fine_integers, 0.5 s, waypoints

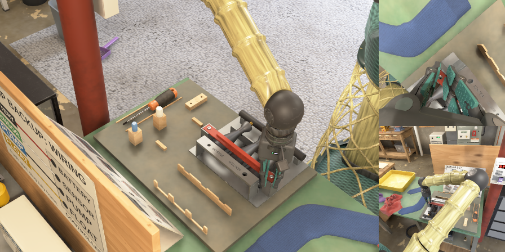R 686 -187 98, -1 0 -100, 31 -95 0, 17. Camera 1481 72 1108, -59 -37 -72, -54 84 1
68580,-18667,9769,-30991,-4981,132,1680

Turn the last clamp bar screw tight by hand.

67899,-17938,9674,-24431,-19653,188,1681
